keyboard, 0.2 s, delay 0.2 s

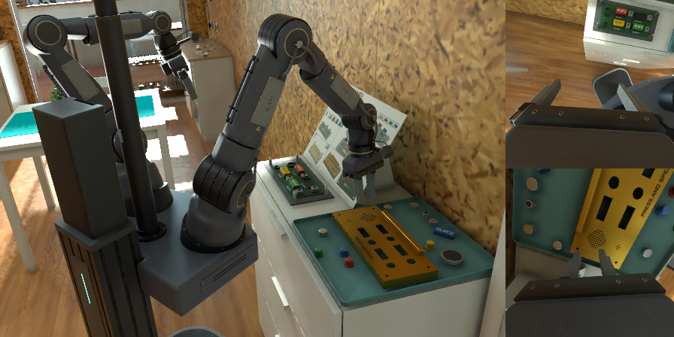R 265 603 1061, 10 99 -10, -79 2 -61, 34. L -225 369 1387, 29 95 10, 32 0 -95, 110. Base. Camera 1493, -3 43 90, 100 7 0

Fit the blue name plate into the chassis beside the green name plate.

R> d43 s22 k1 q3 l1
